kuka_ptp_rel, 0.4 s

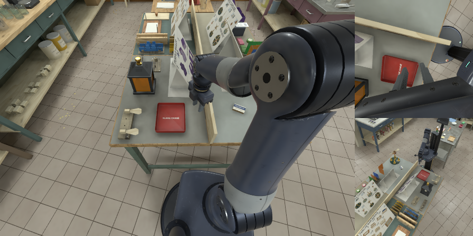R joints -24 25 96 -1 59 71, 428 162 1057, 1 -1 -100, -73 -68 0, 34. Torso joints 578. Base. Camera 9 169 1590, 53 11 -84, 21 -98 0

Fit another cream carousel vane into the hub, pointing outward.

PTP_REL {A1 -14.46, A2 5.37, A3 -2.80, A4 -0.07, A5 -2.40, A6 25.37}
